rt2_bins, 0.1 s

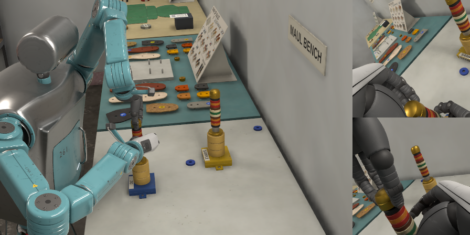R 379 34 169, -54 74 -41, 81 59 0, 15, tips 15 26 124, 16 68 125, 6 45 63. L 379 40 229, 1 1 -100, 15 -99 -1, 23, tips 16 -27 124, 21 -64 126, 4 -65 125. Base. Camera 844 -1277 902, -23 87 -43, 97 23 -5

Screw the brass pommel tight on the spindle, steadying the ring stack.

0 128 128 128 128 128 128 255 128 128 128 128 128 128 128 128 128 128 127 128 128 128 89 232 128 128 128 128 128 128 128 128 128 128 128 128
